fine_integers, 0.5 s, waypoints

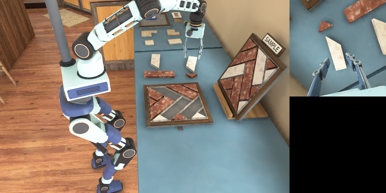R 617 -7 926, 0 0 -100, -81 58 0, 64. Base. Camera -28 -1061 1609, 24 74 -63, 94 -33 -3
61653,-718,92584,14355,-27923,-13,6434,0,0,0

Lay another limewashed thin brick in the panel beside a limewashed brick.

61756,-805,89241,14341,-27947,-40,6434,-1,-23,-1
